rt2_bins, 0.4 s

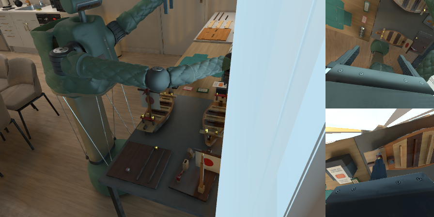R 893 189 145, 0 -1 -100, 2 -100 1, 0. L 523 198 623, 0 0 -100, 14 -99 0, 110. Camera 1043 -1044 907, -36 73 -58, 92 39 -8

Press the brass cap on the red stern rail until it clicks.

0 127 128 120 128 128 128 255 128 128 128 128 128 128 0
